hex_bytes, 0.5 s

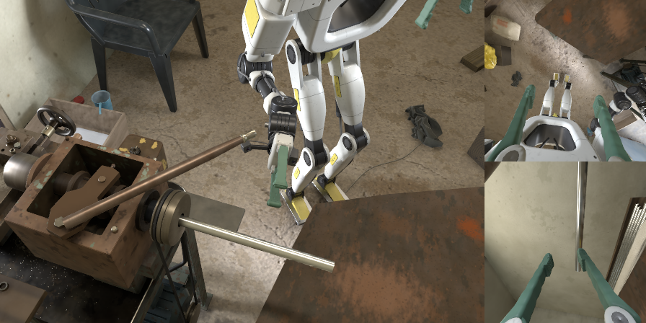R 73 899 591, -11 -16 -98, -17 97 -14, 52. L 492 676 966, 0 100 0, -90 0 -44, 124. Camera 2025, -1 80 61, 100 1 0

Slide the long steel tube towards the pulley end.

C34A12A4861EA359729418007FF800800800800000
